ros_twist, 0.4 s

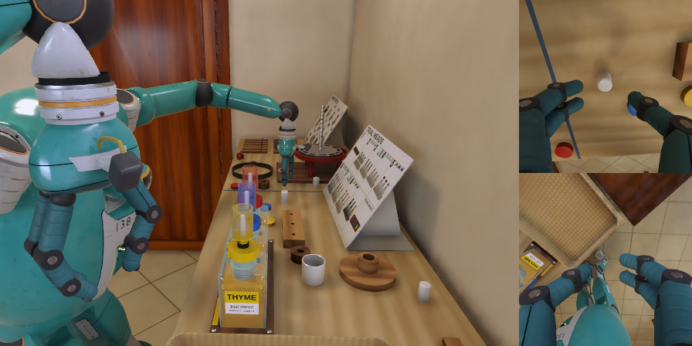R 303 -430 338, 1 -1 -100, -64 -77 0, 32, tips 0 -25 145, 12 24 146, -12 24 146. L 515 486 91, 0 -1 -100, -16 -99 1, 52, tips 0 35 145, 12 -34 146, -12 -34 146. Base. Camera 461 -728 544, -3 94 -34, 100 3 0

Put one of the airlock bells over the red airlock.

right_twist: {linear: {x: 0.000, y: 0.000, z: 0.000}, angular: {x: 0.00, y: 0.00, z: 0.00}}
right_gripper: {position: 0.032}
right_thumb: {thumb_x: 0.000, thumb_y: 0.000, thumb_z: 0.000}
right_index: {index_x: 0.000, index_y: 0.000, index_z: 0.000}
right_middle: {middle_x: 0.000, middle_y: 0.000, middle_z: 0.000}
left_twist: {linear: {x: -0.007, y: -0.001, z: -0.070}, angular: {x: 0.00, y: 0.00, z: 0.00}}
left_gripper: {position: 0.043}
left_thumb: {thumb_x: 0.000, thumb_y: -0.012, thumb_z: 0.000}
left_index: {index_x: 0.000, index_y: 0.009, index_z: 0.000}
left_middle: {middle_x: 0.000, middle_y: 0.014, middle_z: 0.000}
cmd_vel: {linear: {x: 0.000, y: 0.000}, angular: {z: 0.000}}
